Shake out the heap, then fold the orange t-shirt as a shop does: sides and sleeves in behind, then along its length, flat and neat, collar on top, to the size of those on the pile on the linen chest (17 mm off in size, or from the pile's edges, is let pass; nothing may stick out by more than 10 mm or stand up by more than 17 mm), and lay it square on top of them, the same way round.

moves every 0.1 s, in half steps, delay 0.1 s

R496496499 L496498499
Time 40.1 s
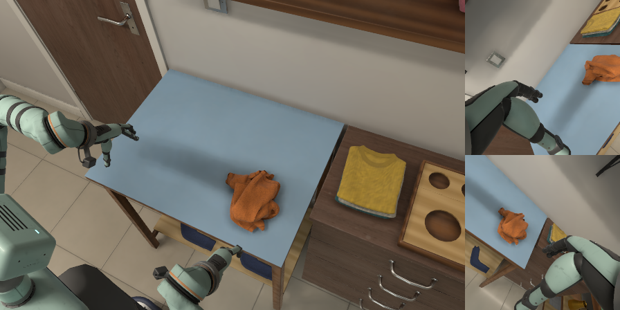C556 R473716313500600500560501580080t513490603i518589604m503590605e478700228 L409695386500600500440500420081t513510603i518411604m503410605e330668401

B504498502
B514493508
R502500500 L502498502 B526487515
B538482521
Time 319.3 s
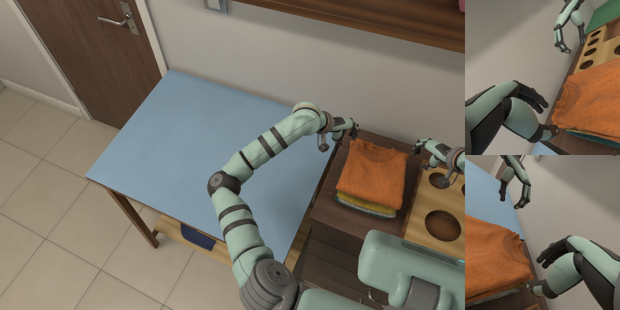C556 R611741394483597519468477592032t513517604i518561605m503562605e660730305 L563741416525597500411523461031t513482604i518439605m504439605e472725371

R490506470508472503500 L483504474503528492500
R490506470508472503500 L486506472503530492500
R490506470508472503500 L488506472503530492500
R490508470506472503500 L488508472503528492500
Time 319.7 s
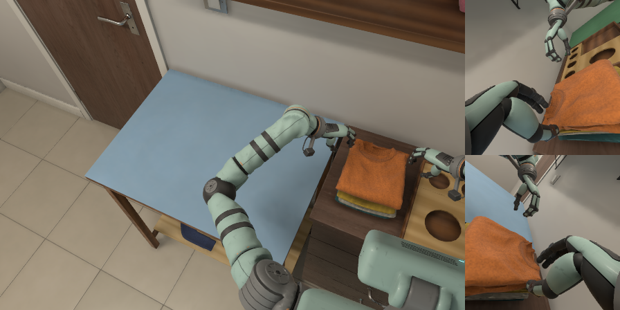C556 R609743387476595521448470580032t513517604i518561605m503562605e662736300 L559743409531595496406530485031t513482604i518439605m504439605e468731368

R490508470506470503500 L488508470503528492500
R488510470508470503500 L490510470503528492500
R488512470508472503500 L490510470503528492500
R488512472508472503500 L492512471503528494500
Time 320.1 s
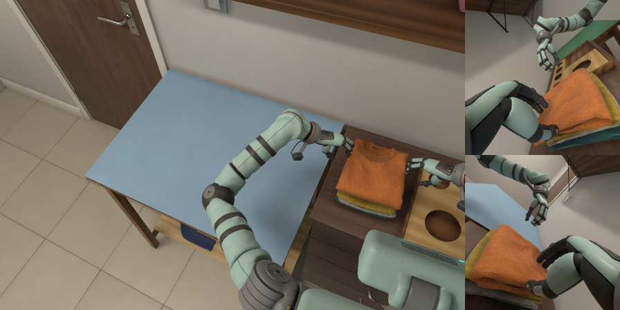C556 R606746382471593520434465567032t513517604i518561605m503562605e662740298 L557745404535593492406535503031t513482604i518439605m504439605e467735367

R486510472508472503500 L492512471503528494500
R487512474508474503500 L494512473503526494500
R487510476506476503500 L496510473503524494500
R489510478506480503500 L495508477503522494500
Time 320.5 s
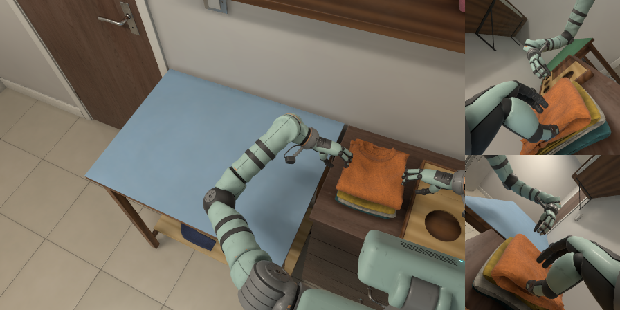C556 R603749377465592519423460550032t513517604i518561605m503562605e661745296 L555748398537592487411539523031t513482604i518439605m504439605e467739365

R490508483506482501500 L497506479503518494500
R492504485504486501500 L498506484501514496500
R494504487502490500500 L498504486500510498500
R497502494500494500500 L499500492500506500500
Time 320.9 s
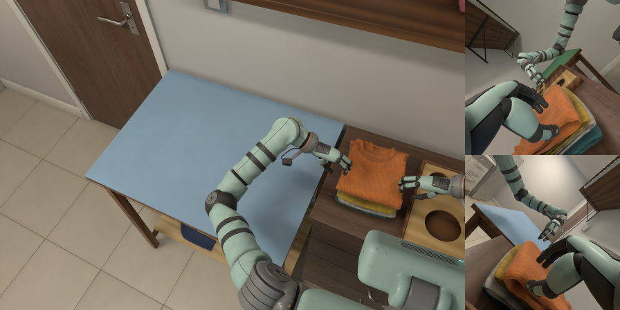C556 R601751373461591518418458538032t513517604i518561605m503562605e660748295 L555751394539591483416542535031t513482604i518439605m504439605e468741365

hold
hold
hold
hold
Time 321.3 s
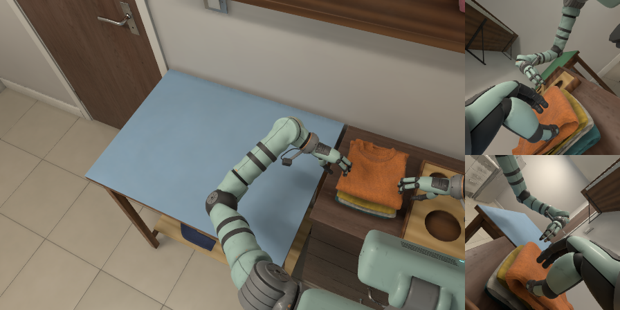C556 R601751373461591517417458537032t513517604i518561605m503562605e660748295 L555751394538591482417542536031t513482604i518439605m504439605e469741365

R498502498502500502500 L500502498500500498500
R498508500 L504508499501500496500
R499512504501500504500 L506512499499500496500
R499514504503500504500 L506516499499498496500
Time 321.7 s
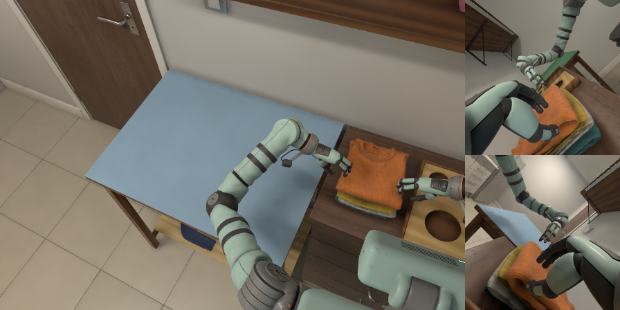C556 R601753374459590517418456536032t513517604i518561605m503562605e659750295 L555753394540590482418544536031t513482604i518439605m504439605e469743364

R497518504503500504500 L506518499499498494500
R497520504503500506500 L506516499499500494500
R498518502503500506500 L506518499499500494500
R498518500503500504500 L504518497499500494500
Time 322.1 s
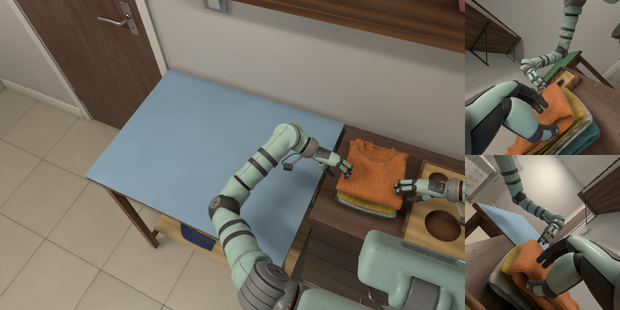C556 R600758375455587519420451535032t513517604i518561605m503562605e657754294 L557758394545588481420548535031t513482604i518439605m504439605e470747363

R496520501 L504518497
R496518501 L504518497
R498518500 L502516498
R498518498 L503514496
